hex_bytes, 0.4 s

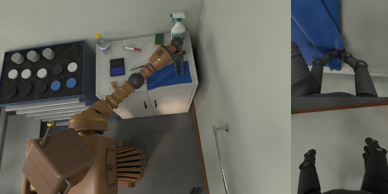R 160 1250 -239, 47 88 4, -8 0 100, 126, tips 0 -75 145, 23 74 147, 0 74 147, -23 74 147. L 84 1252 668, 7 100 -3, -5 4 100, 2, tips 0 10 146, 23 -102 129, 0 -10 147, -23 -102 129. Camera 1275, -12 94 31, 99 12 0

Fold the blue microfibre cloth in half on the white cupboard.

8008008008008008000008008008008008008008008008008008008008007B9707800800800FFF80070973D8008758578009426C1800875857
